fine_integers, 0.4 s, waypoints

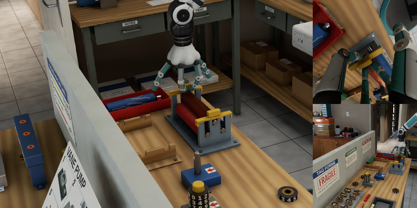R 570 -103 121, 0 0 -100, 0 100 0, 31, tips 0 -24 145, 97 -32 141, 13 19 145, -13 19 145, -97 -31 141. Base. Camera 1151 1349 844, -28 -85 -45, -93 35 -8
57003,-10255,12080,-22,-31415,-13,3084,0,-2432,14488,9726,-3159,14073,1285,1903,14503,-1262,1921,14474,-9703,-3129,14091,0,0,0

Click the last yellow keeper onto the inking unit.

57025,-10268,13377,-20,-31424,-11,5010,0,-3447,14608,11093,-3660,13018,2026,2768,14624,-2018,2783,14594,-11162,-3635,13055,6,-1,1
